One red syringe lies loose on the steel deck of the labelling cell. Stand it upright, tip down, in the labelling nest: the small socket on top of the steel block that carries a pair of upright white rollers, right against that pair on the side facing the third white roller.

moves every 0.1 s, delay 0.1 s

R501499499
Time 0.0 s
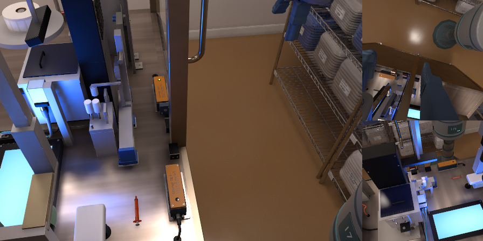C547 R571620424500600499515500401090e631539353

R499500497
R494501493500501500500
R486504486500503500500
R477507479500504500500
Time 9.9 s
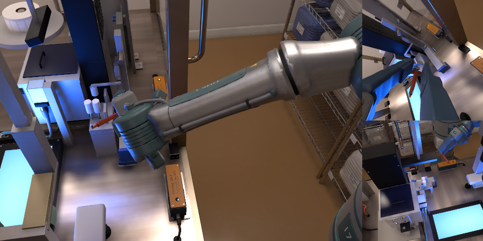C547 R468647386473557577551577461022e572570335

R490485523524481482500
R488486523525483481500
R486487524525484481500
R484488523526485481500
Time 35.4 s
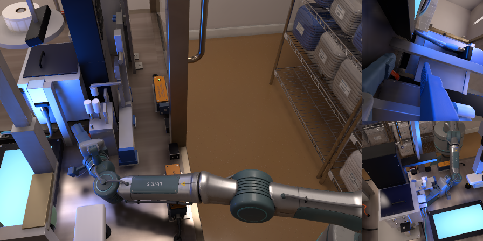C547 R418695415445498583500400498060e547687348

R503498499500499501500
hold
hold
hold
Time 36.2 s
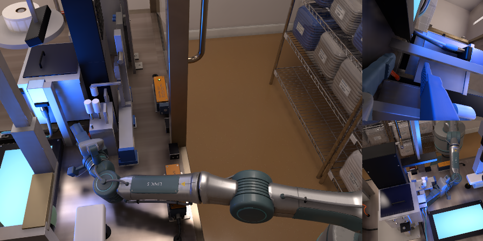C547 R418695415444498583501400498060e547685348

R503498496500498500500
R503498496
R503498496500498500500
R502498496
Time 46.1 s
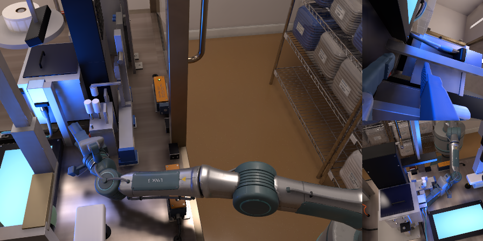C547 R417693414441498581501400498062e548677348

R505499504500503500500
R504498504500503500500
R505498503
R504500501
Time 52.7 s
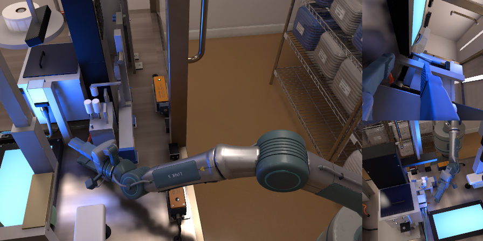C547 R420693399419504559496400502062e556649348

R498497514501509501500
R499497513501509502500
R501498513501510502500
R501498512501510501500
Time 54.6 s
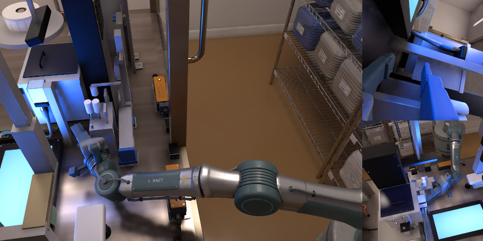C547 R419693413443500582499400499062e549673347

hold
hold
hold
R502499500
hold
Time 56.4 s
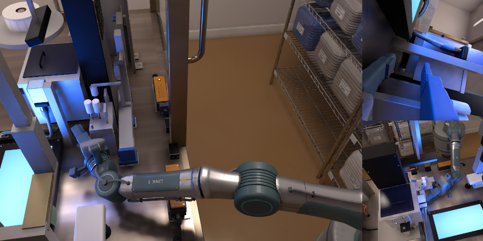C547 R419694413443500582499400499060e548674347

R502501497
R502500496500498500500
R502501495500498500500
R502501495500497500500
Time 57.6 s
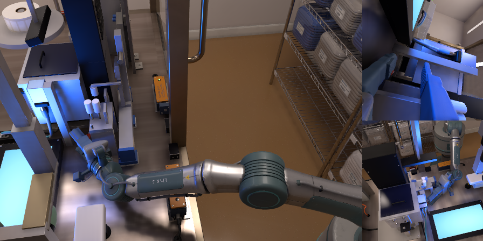C547 R418694408434499575500400499059e551664347

R501501492499496499500
R501501491499496499500
R501501492499496500500
R500501492499496500500
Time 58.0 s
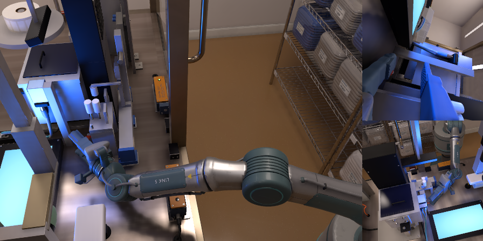C547 R418694405430499572500400499059e552660347

R500501492499496500500
R501501492499496500500
R501501492499496500500
R501501492499496500500
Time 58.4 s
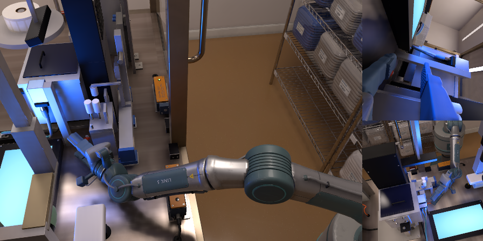C547 R418694403426499568500400499059e553658347

R501501492499496500500
R501501492499496499500
R500501492498496499500
R500501492499497500500
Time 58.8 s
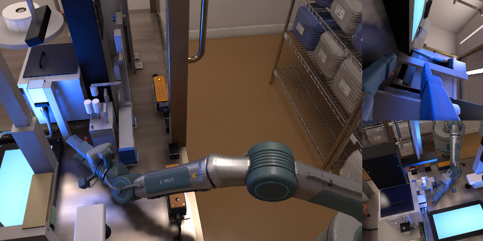C547 R418694401423500564500400499059e553655347

R501501493499497500500
R501501494499497500500
R502501495
hold
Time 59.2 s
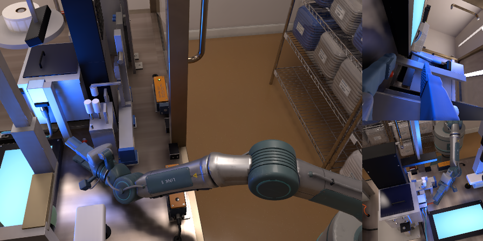C547 R417694399421499561500400499059e554654347

R502501497
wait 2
R501501498499499499500
R501501497
R502501495499498499500
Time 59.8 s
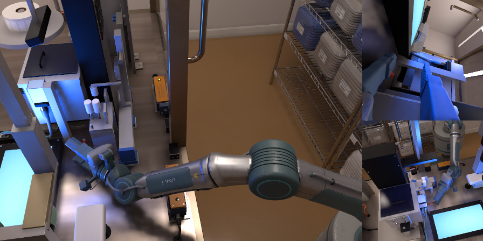C547 R417694398420500561500400499059e554654347

R502501493499497499500
R502501492498496499500
R503501492498496499500
R504501490498496499500
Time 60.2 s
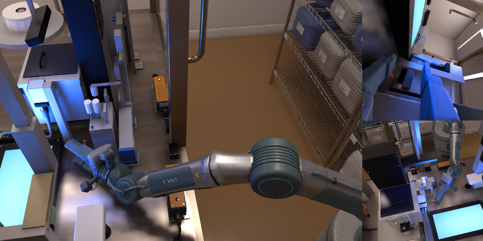C547 R417694396418501557499400500059e555651347

R504501489498495498500
R504501488498495498500
R506501489498495498500
R507500490499496498500
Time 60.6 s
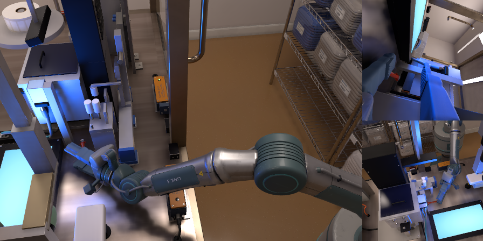C547 R418695392415504552497400502061e557647347

R508497491499496498500
R508498491499496497500
R508498492499496498500
R508498493499497498500
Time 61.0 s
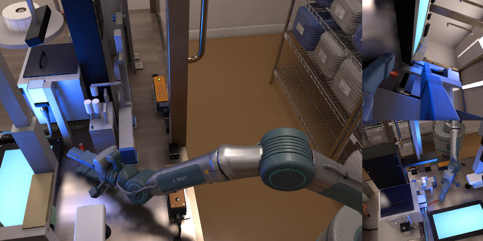C547 R421695389412507547493400503062e560642346

R509499493499497498500
R509498492499497498500
R510499493498497498500
R509498493499497498500
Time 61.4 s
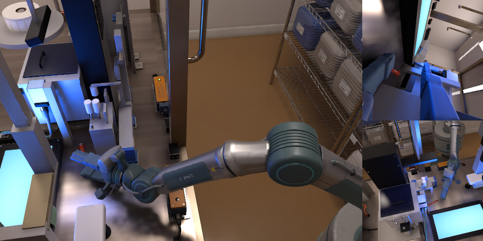C547 R424695386410510543491401504062e562637346

R510499494499497497500
R510499494499497497500
R510499494499497498500
R509499494499498498500
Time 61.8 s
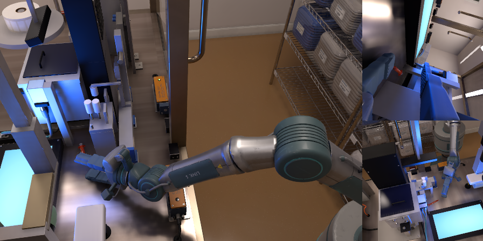C547 R428695384409514539487401505062e565633346

R509498495499498498500
R508498495
R506498497500499499500
R504499497500499499500
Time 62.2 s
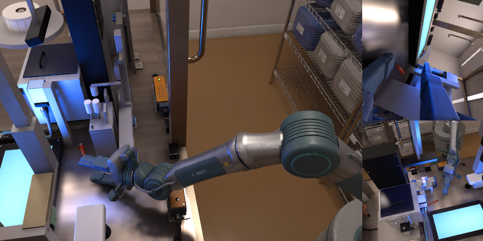C547 R431695382408516537485401506062e567630346

R503499498
hold
hold
hold
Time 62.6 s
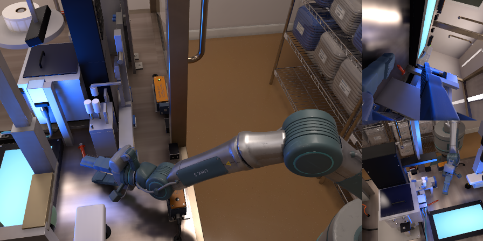C547 R431696381408517536484402506062e568629346

hold
hold
hold
R500498499
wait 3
R502498500498500500500
R502497500495501501496
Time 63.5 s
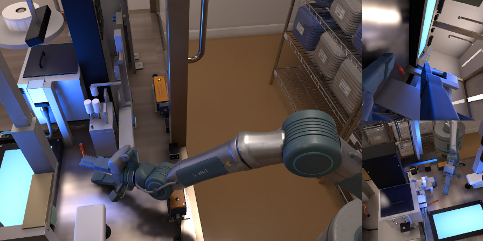C547 R431696381408517536484402506062e567630346

R501495501491502502500
R500494501486503503491
R500492503481505504500
R500492504477506505493
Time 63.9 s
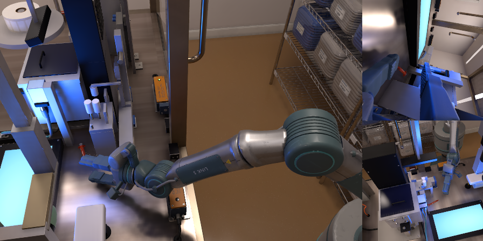C547 R431695382409520536487403522051e568628346

R500493505475508506500
R499495507475510506494
R499497507475512506500
R498499508475513507496
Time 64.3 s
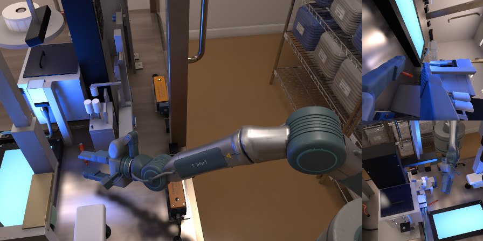C547 R430693385412526539499417555038e569628346

R499502509476514508500
R498503510478515508497
R498505510479516508500
R499506511479517508500
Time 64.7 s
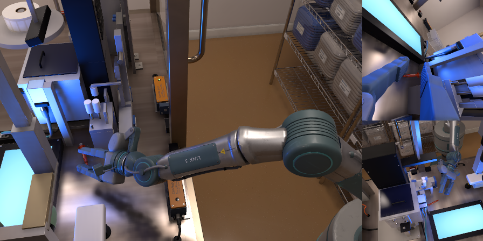C547 R429694389417531546521441578032e566632346

R499508512480518510500
R499509512481518510500
R499511512482518511500
R499511512484518512500
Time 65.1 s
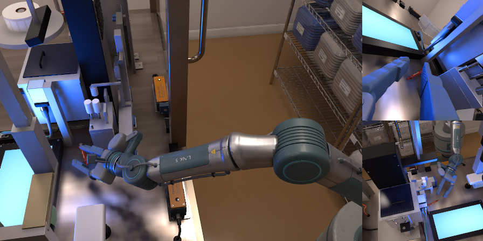C547 R427698394425536556547469582032e562638345

R499513512486518512500
R498513511488518512500
R499512510491515510500
R499510509494512507500
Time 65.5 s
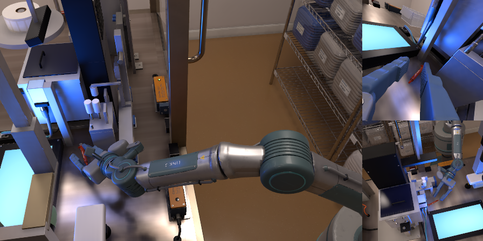C547 R426704399435536567570494571032e556648345

R500506507498508503500
R501504504500505501500
hold
R501498500
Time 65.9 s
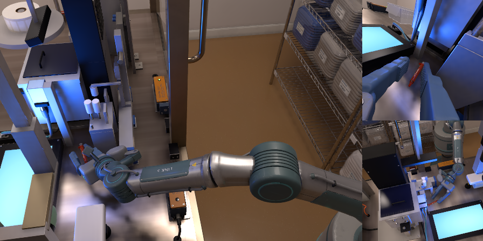C547 R426708402441536572577500564032e554654345

hold
hold
R502499499
R501500499
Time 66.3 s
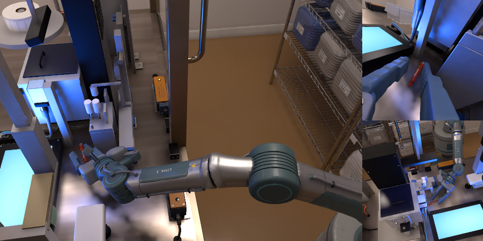C547 R425707402441536572577500564032e554654345

R501501500500501500500
R500503500
R500503499
R501502499
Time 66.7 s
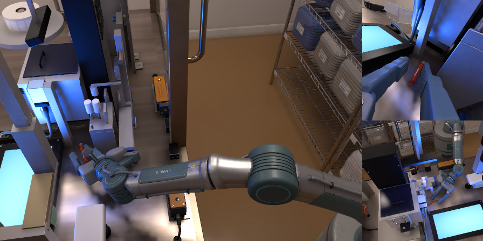C547 R425709402442536573578500563032e553656345

R502501499
R502501499
R501501499
R501501499
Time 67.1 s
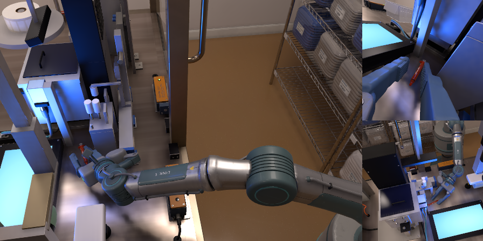C547 R425710402441536573578500563032e553657344

R502502499
hold
R502501500
R502501500
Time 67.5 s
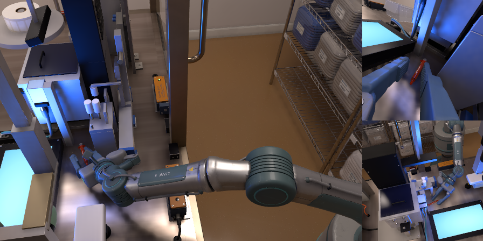C547 R425711402441536573578500563032e552657345

R502502499
R502501499
R502501499
R502501499
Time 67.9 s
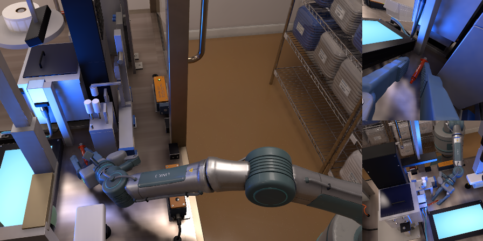C547 R425713402441536573578500563032e552658345

R501501499
R502498499
hold
hold
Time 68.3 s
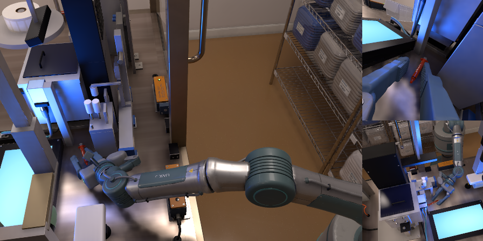C547 R425713402441536573578500563032e552658345

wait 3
R501498499500500501492
R500498499500500501484
hold
hold
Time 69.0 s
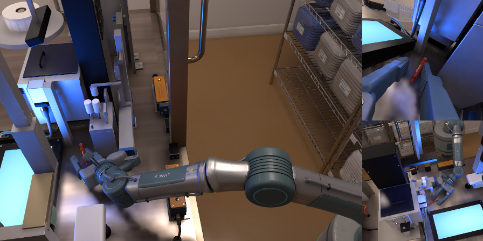C547 R424713402441536573578500563022e552658345

R502498499
R502498499500500500494
hold
hold
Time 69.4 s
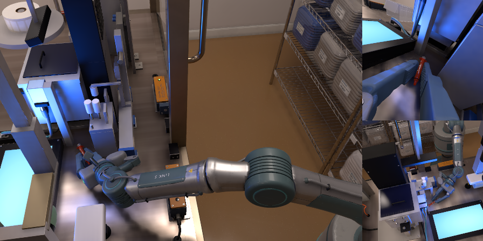C547 R424713402441536573578500563010e552658345

R502498499500500500497
hold
R502500499
hold
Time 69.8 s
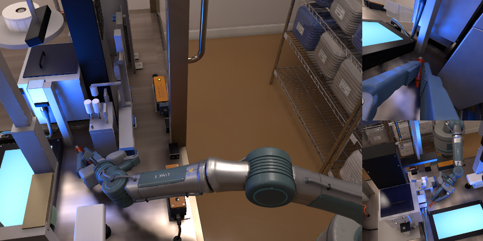C547 R425712402441536573578500563006e552658344

hold
R502501499500500500497
hold
R502504499500499499506
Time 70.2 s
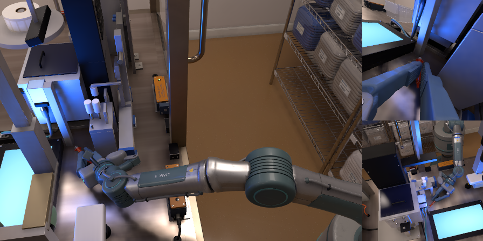C547 R425711402441535573578501563000e552658344

hold
hold
hold
R501504500
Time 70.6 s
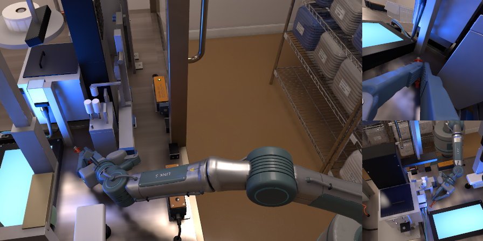C547 R425711401441536572577500563001e552657344

hold
R501498500500500500500
hold
R502498500
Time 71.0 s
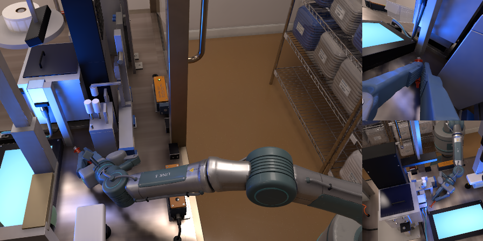C547 R424711401441536572577500563002e552657344

hold
hold
hold
hold
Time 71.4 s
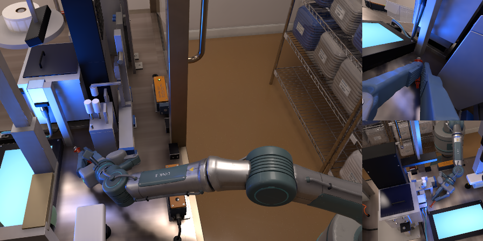C547 R425711402441536572577500563002e553657345

R502499499500500500509
hold
R502498499
R501497499
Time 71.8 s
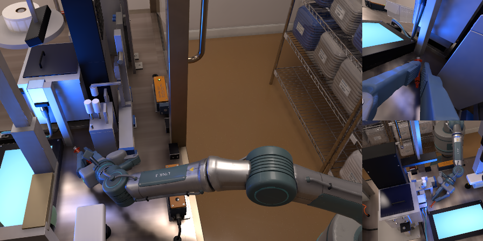C547 R425712401441536572577500563011e553657344

R501497499501500500505
R502498498503498497500
R502498498507495494500
R502498498510493491500
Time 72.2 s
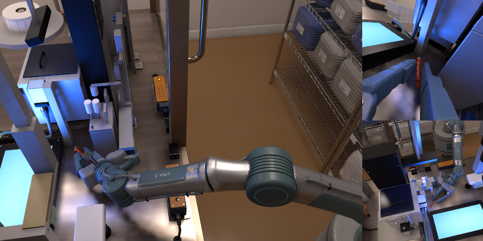C547 R425711401440536572576496565016e553656344

R502500498511493490500
R502499498508495493500
R502500498504497497500
R502500499
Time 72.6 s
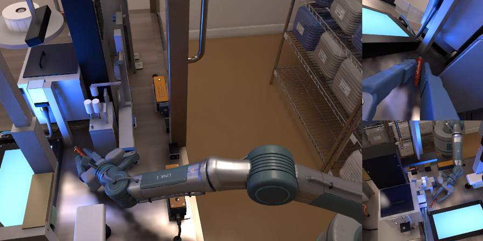C547 R425712401438533571569480569016e553655344

R501501500
R501501500
R502498499
hold
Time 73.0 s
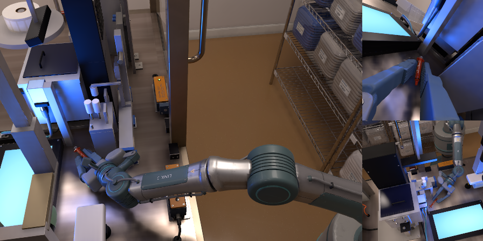C547 R425712401438533571569480570015e553655345

hold
hold
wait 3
R502499500499501505500
R502499501497501510500
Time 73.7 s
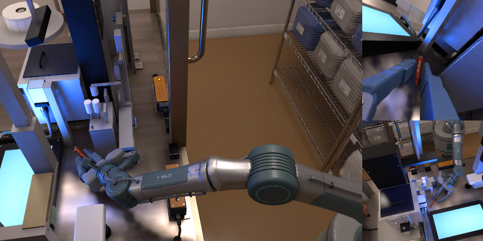C547 R425712401437532571569481570016e553655344

R502500501497501509500
hold
R502500499
R502500499
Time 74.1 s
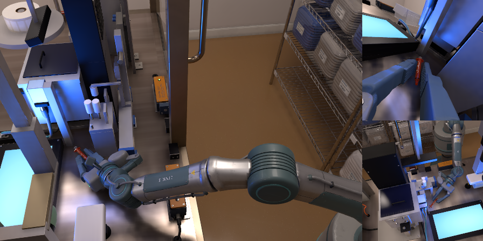C547 R425712401436529571571489569016e553655345

R502501499
R502498499500500500500
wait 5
R501498499500500500495
hold
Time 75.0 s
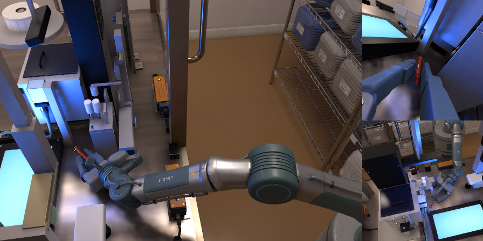C547 R425712401436529571571489569016e553655345

hold
hold
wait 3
R502498499500500501503
R502498499500500501503
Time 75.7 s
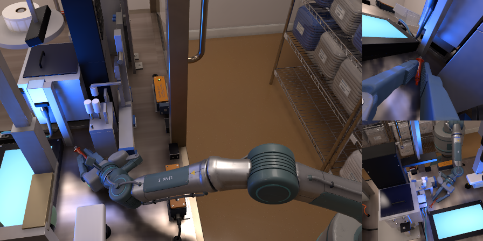C547 R425712401436529571571489569011e553655345

R502498500500500500503
R502498500500500500503
R502498499500500500495
hold
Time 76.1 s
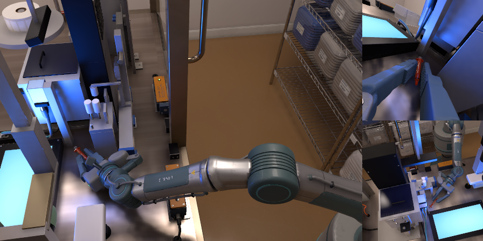C547 R425712401436529571571489569013e553655345

R501499499
R501499500500500500497
hold
hold
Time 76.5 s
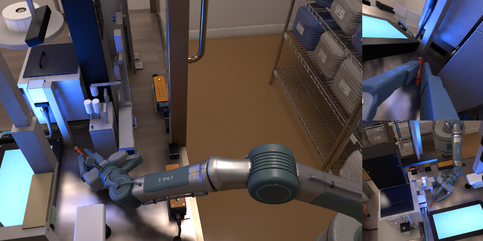C547 R425712401436529571571489569008e553655345

R503498498
R504497497
R506497494
R508499491500500500503
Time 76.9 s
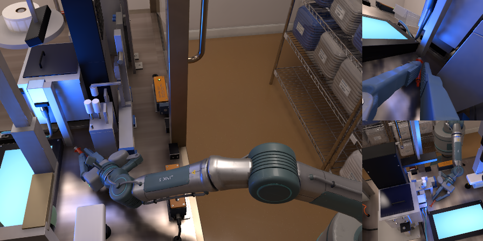C547 R426711401436529571571489569002e554653344

R511499487
R511498488
R507496493
hold
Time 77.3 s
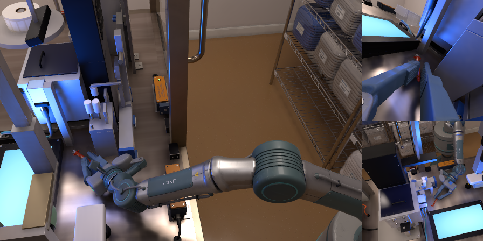C547 R429711397435529571571489569008e556649343

hold
R501498499500500500509
hold
hold
